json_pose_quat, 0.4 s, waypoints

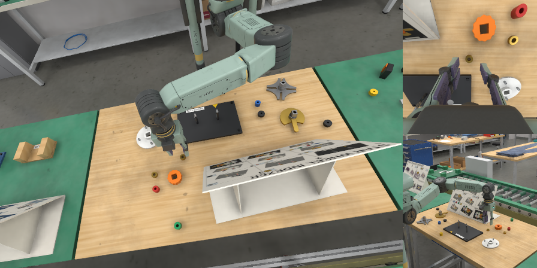R 710 -271 74, 0 0 -100, 0 -100 0, 44. Base. Camera 1009 -138 674, -50 -6 -86, 13 98 -14
{"arm": {"position": [0.710, -0.271, 0.074], "rotation": [0.000, 1.000, -0.001, 0.001], "gripper": 0.044}, "base": [0.000, 0.000, 0.000]}

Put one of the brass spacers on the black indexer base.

{"arm": {"position": [0.709, -0.269, 0.021], "rotation": [0.001, 1.000, -0.001, 0.000]}}
